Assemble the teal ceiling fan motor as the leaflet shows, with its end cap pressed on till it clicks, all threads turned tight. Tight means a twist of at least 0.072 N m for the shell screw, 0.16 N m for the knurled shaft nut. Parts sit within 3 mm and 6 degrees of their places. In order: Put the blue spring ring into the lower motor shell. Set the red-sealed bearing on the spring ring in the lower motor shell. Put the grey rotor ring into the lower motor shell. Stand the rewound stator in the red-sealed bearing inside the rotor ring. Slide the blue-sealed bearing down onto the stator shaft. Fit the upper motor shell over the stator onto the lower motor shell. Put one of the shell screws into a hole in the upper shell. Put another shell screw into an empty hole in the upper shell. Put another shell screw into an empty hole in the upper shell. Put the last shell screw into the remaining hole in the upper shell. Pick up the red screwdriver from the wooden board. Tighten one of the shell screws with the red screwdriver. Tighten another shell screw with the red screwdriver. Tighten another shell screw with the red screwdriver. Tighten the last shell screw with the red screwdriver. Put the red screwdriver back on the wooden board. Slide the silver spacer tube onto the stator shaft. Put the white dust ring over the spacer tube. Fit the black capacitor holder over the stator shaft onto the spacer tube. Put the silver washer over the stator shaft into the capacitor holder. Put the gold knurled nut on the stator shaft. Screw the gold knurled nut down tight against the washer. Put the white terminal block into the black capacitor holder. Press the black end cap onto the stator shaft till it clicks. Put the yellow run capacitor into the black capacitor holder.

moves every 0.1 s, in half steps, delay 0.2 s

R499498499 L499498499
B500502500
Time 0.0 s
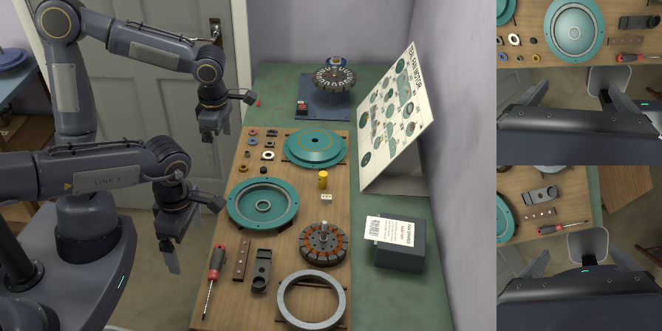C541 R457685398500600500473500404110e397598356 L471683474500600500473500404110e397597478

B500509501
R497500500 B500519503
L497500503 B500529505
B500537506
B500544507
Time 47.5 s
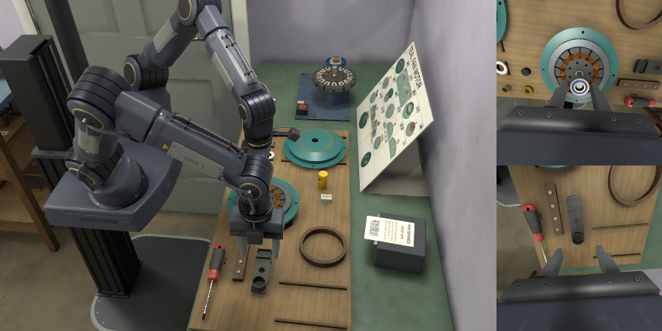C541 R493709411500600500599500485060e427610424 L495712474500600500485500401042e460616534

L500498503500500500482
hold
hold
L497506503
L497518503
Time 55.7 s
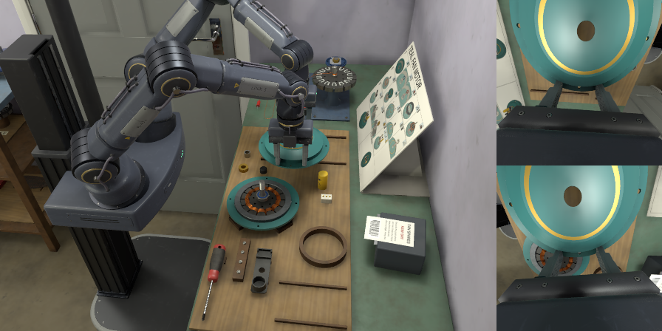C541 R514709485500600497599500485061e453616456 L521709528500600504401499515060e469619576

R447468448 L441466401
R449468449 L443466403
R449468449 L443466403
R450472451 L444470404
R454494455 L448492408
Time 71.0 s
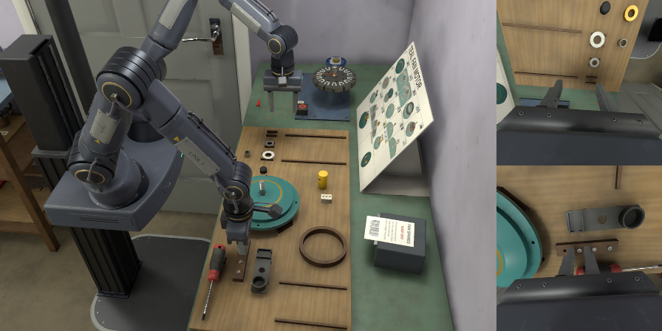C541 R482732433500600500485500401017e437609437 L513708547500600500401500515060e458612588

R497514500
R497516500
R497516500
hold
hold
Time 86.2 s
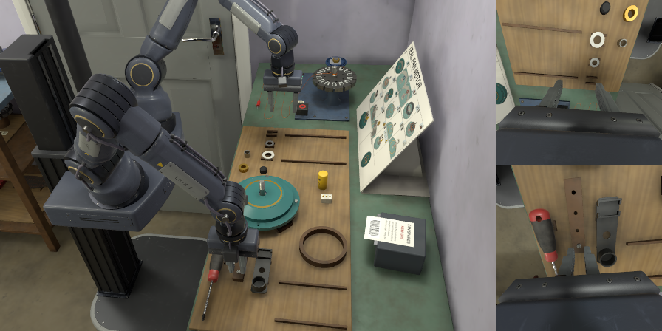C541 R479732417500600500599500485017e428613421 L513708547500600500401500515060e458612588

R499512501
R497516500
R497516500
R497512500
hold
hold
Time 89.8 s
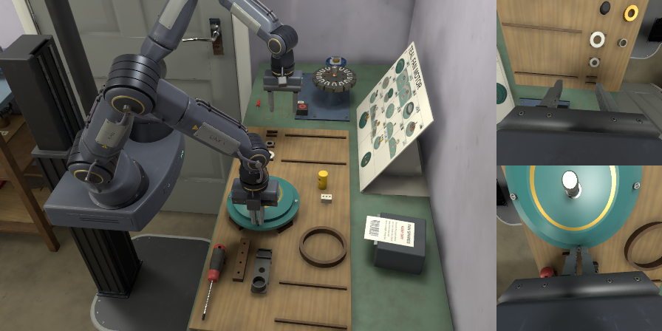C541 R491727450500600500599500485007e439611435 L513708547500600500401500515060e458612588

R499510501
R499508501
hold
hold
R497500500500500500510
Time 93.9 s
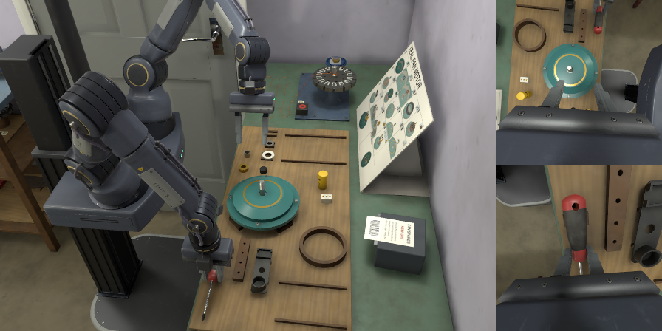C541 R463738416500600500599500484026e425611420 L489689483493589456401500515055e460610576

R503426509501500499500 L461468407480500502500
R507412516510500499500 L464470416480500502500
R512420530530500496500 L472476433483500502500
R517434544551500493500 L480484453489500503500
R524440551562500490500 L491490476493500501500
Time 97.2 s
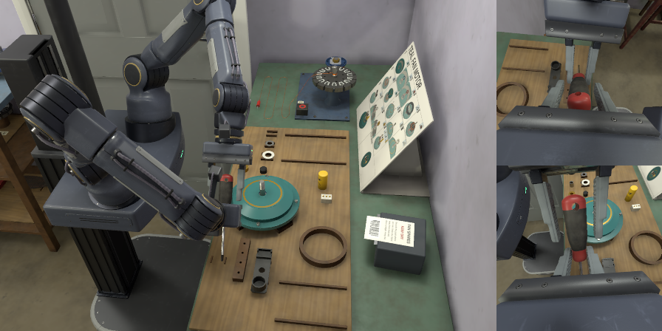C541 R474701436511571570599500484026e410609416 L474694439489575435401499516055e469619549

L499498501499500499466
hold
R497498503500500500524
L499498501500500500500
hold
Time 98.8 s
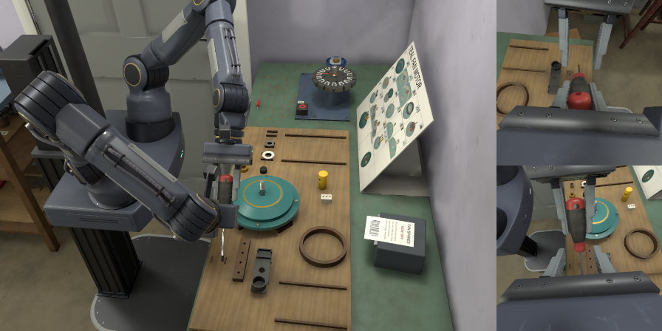C541 R472693428512571570599500484050e407607417 L474694439489575435401500516033e469619549

hold
R495496483 L503474506
R492496460 L510456507503494500500
R489496436 L521464510514460500500
R486496422 L527486513525422501500
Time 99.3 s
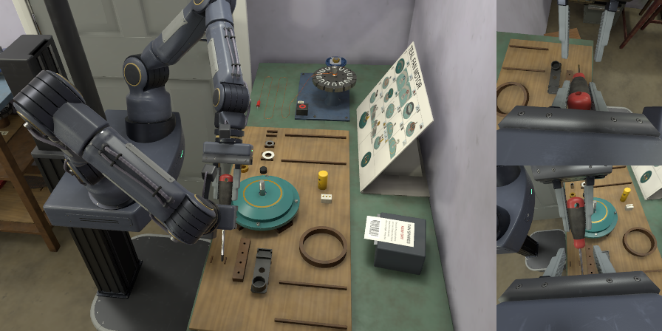C541 R472692425511571570599500484050e407608417 L474692439489575435401500516033e469619549

R485494420 L527492516528402503500
R487494429 L526490519527398508500
R491496447 L531492523527398513500
R495496463 L531496526525398520500
R496498482 L528500526521396525500
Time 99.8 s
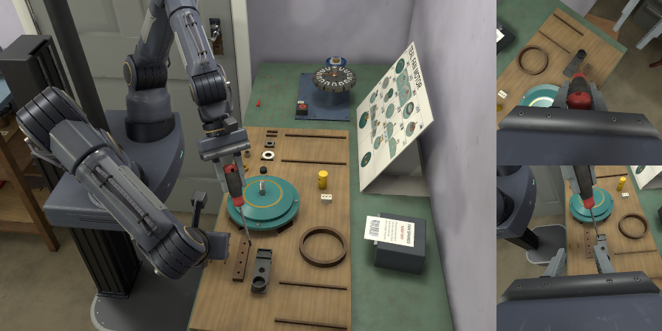C541 R469691406512571570599500484050e409613411 L481687442522587456412499453033e443605536

R497498494 L522500523516396529500
L517498520509400527500
L515498519504400527500
L512498516498400527500
L512498513494398525500
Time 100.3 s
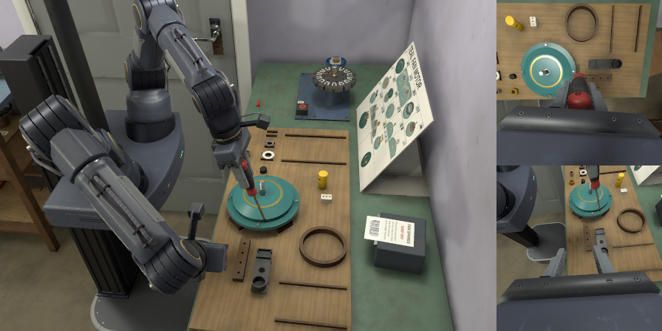C541 R468691401511571570599500484050e410615409 L488687448522597496485500401033e437612517

L508500509493400518500
L506504506493398510500
L504506504493400504500
L503504503493406504500
L500502503494440503500
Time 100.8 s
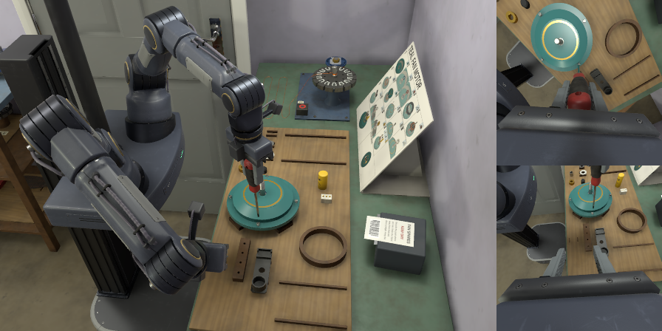C541 R468691401511571570599500484050e410614409 L491688450502600503569500427033e443620511

L500500503
L499498501500496500500
hold
hold
L498510504499504499500
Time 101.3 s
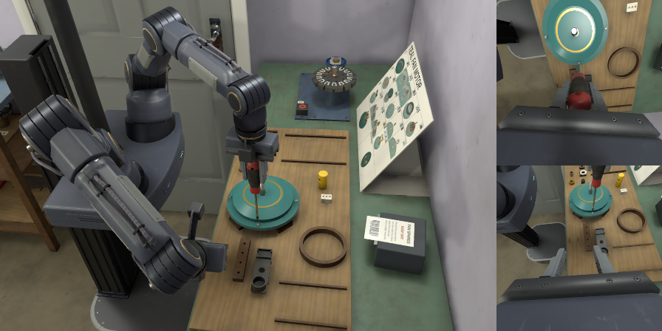C541 R468690401511571570599500484050e410614409 L492688450500600500594500465033e442620510

L498522504499506499500
L498526504
L497522503500510500500
L497512503500548500500
L494506503500590500500
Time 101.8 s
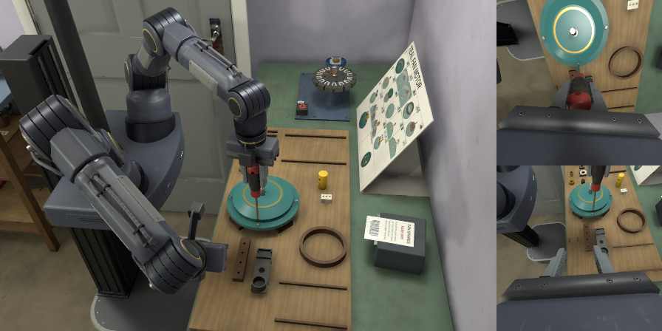C541 R468690401511571570599500484050e410614409 L492692450500600500593500462033e442621510

L496506504500612500500
L496506504500618500500
L497506506500616500500
L497506506500616500500
L497506506500618500500
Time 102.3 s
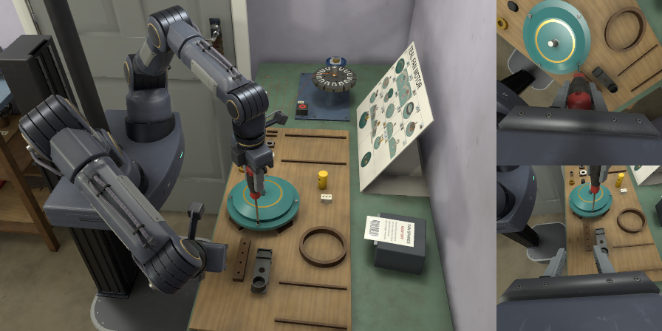C541 R468690401511571570599500484050e410615409 L491693450500600500543500410033e446620513

L497506506500618500500
L498506507500618500500
L500506506500616500500
L500506506501620501500
L500506506500618500500
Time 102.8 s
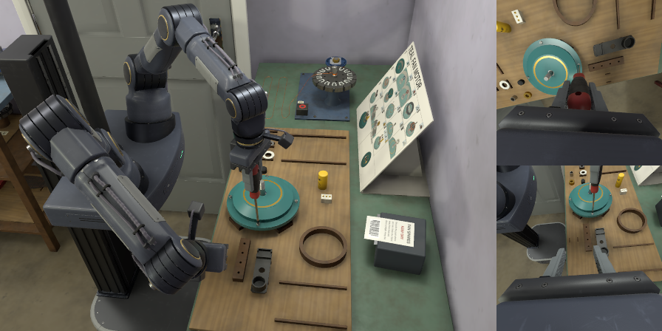C541 R468690401511571570599500484050e410615409 L491693451500600500444500417033e451620517

L500506506500620500500
L501506504500620500500
L501506504500616500500
L501504504500618500500
L501504504500616500500
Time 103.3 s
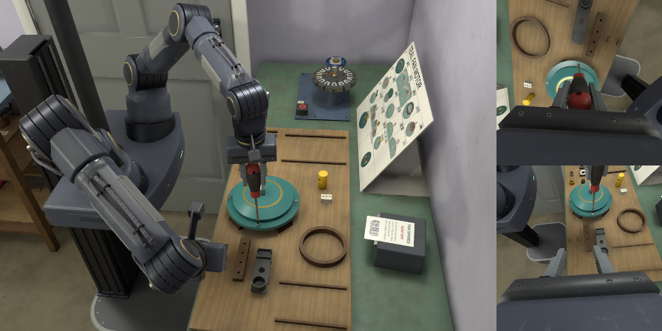C541 R468690401511571570599500484050e410615409 L491693451500600500400500508033e457622521

L501504501500618500500
L501504501500616500500
L501504501500620500500
L501504501500616500500
L500502500500610500500
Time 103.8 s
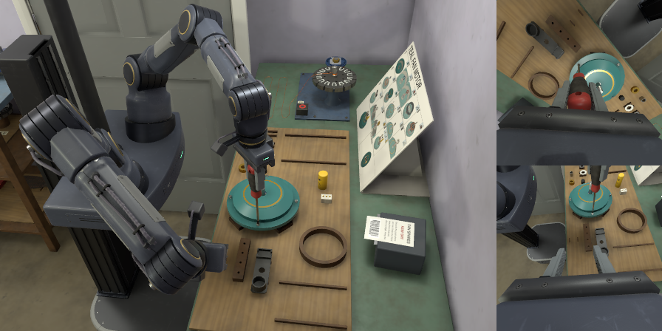C541 R468690401511571570599500484050e410615409 L492693451500600500458500591033e462625523

L499494501500560500500
L498486504500496500500
L497484506500440500500
L496490504500406500500
L496496504500392500500
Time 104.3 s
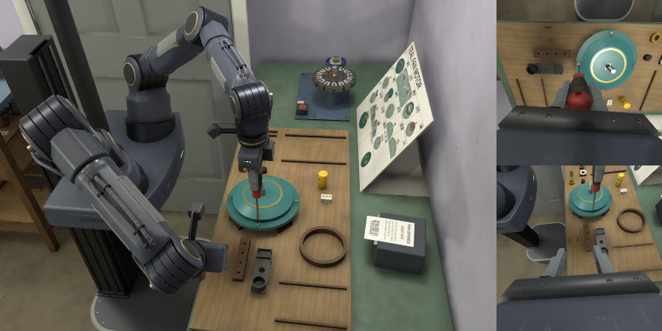C541 R468691401511571570599500484050e410615409 L492692451500600500519500598033e465627524

L496498504500386500500
L496498504500388500500
L496498504500386500500
L496498501500388500500
L496498501500386500500
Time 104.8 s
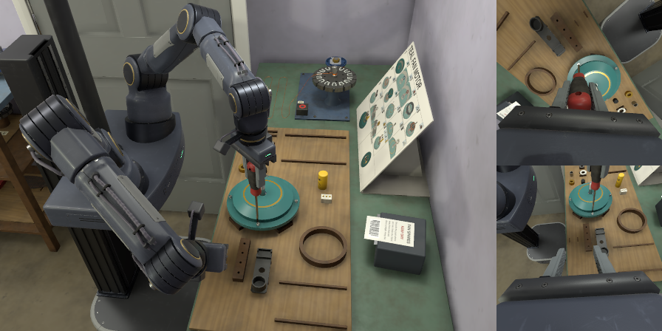C541 R468690401511571570599500484050e410614409 L492692452500600500431500573033e460623523

L494498500500388500500
L496498501500388500500
L496498501500388500500
L496498501500388500500
L496498498500388500500
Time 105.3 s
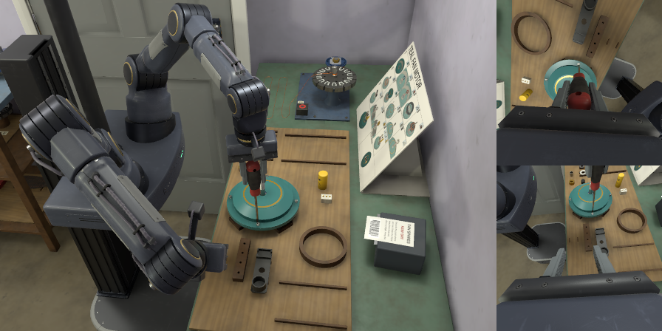C541 R468690401511571570599500484050e410614409 L491691451500600500402500480033e455621520

L497498500500388500500
L499498499500386500500
L500498500500388500500
L500498500500384500500
L500498500500388500500
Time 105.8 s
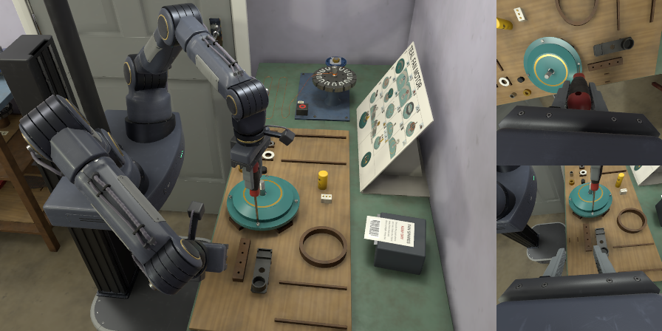C541 R468690401511571570599500484050e410614409 L491691451500600500465500406033e450620517

L500498500500388500500
L501498501500386500500
L500498503500388500500
L500500503500392500500
L500508503501418499500
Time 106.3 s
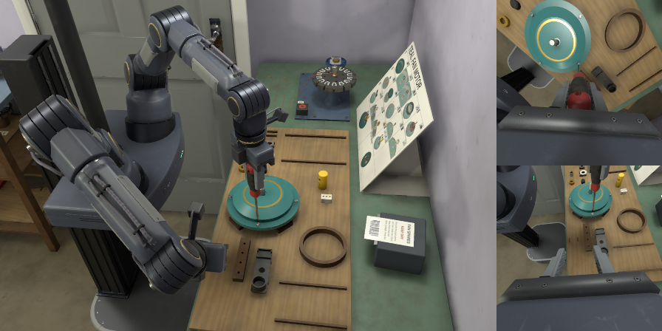C541 R468690401511571570599500484050e410614409 L492691450500600500563500422033e445620512

L500518503501446499500
L499514501499472499500
hold
hold
hold
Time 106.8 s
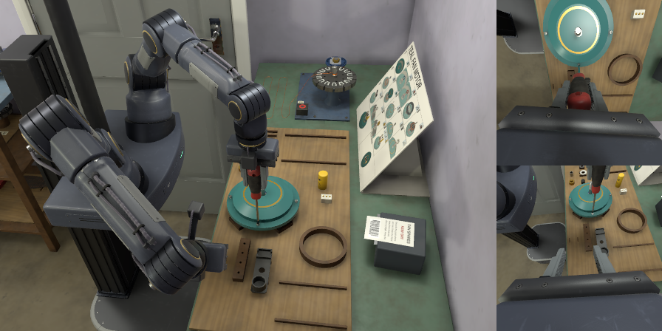C541 R468690401511571570599500484050e410614409 L492693450500600500597500476033e442621510

L497506503500550500500
L497506503500598500500
L497506503499620501500
L497506503499622501500
L496506504500626500500
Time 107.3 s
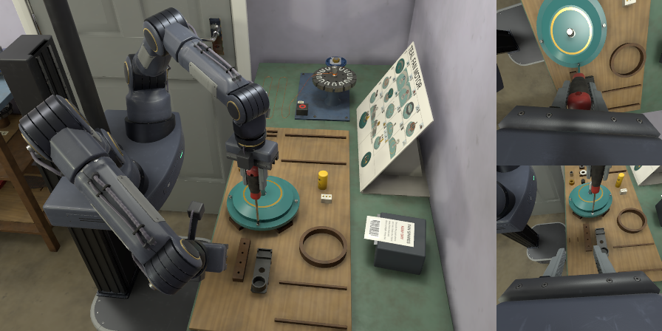C541 R468690401511571570599500484050e410615409 L492693450501600500584500446033e443621511

L496506504500624500500
L497506506500622500500
L497506506499622501500
L497506506499622501500
L498506504500624500500
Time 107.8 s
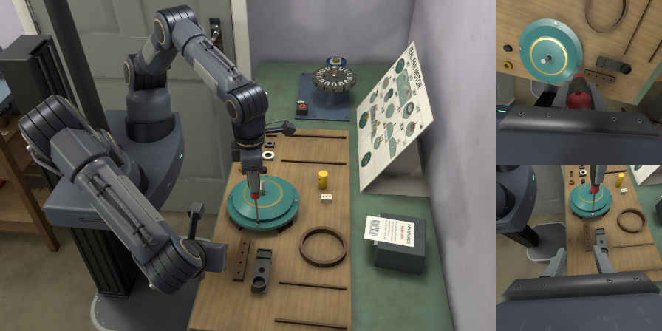C541 R468690401511571570599500484050e410615409 L491693450501600500493500400033e449620515

L498506504500624500500
L500506506500622500500
L500504506500622500500
L501504504500624500500
L501504504500622500500
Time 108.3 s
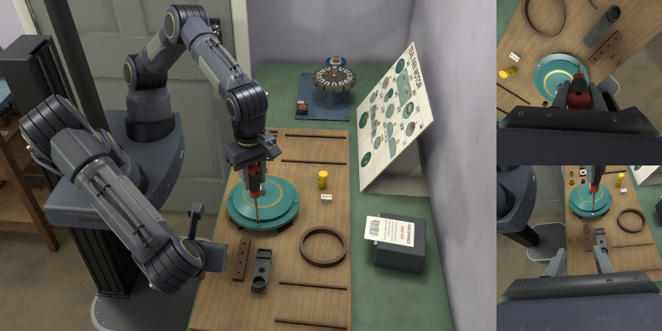C541 R468690401511571570599500484050e410615409 L491693451500600500409501459033e454621519

L501504504500624500500
L501504504500624500500
L503504503500624500500
L501504501500624500500
L501504501500622500500
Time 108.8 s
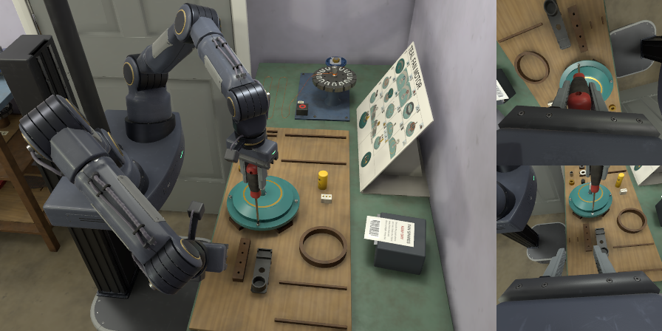C541 R468690401511571570599500484050e410615409 L492693451501600500421500562033e460623523

L501504501500624500500
L501502501500614500500
L501494501500562500500
L500484503500502500500
L498484504500444500500
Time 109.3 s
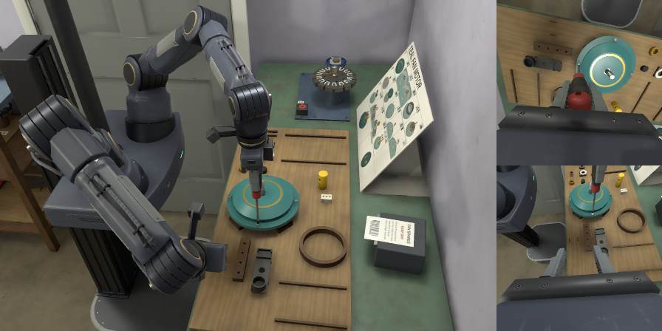C541 R468690401511571570599500484050e410615409 L492694451500600500515500599033e465627525

L496490504500406500500
L496496504500390500500
L496498504500386500500
L496498504500386500500
L496498501500386500500
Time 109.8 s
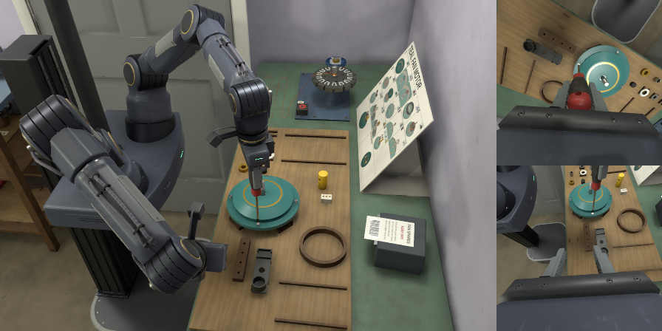C541 R468690401511571570599500484050e410614409 L492692451500600500467500594033e462625524

L496496501500388500500
L496498501500386500500
L496498501501386499500
L496498501501386499500
L496498501500390500500e487496490
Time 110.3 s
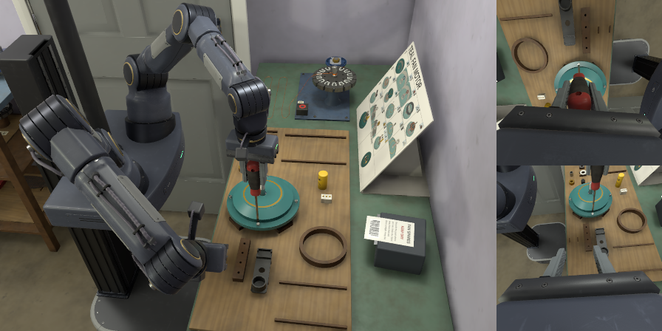C541 R468690401511571570599500484050e410614409 L491691451499600500402499521033e457622522

L497498500499388499500
L497498500500386500500
L497498500500388500500
L499498501500388500500
L500498500499388499500
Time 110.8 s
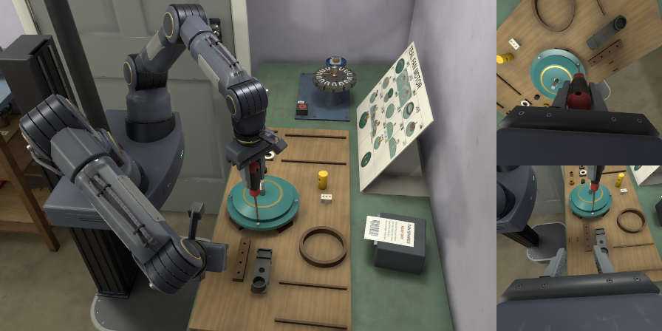C541 R468690401511571570599500484050e410614409 L491691451500600500431500427033e453620518

L500498500499386499500
L500498500500388500500
L500498500500388500500
L501498501500384500500
L500498503500388500500
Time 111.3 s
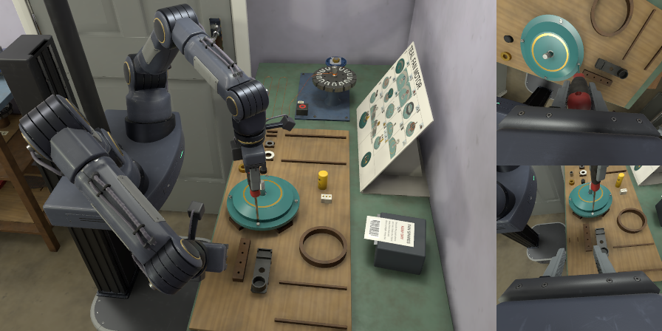C541 R468690401511571570599500484050e410614409 L491692450500600500525500403033e448620515

L500500503500394500500
L500510503499414499500
L500520503499444499500
L498516504500472500500
hold
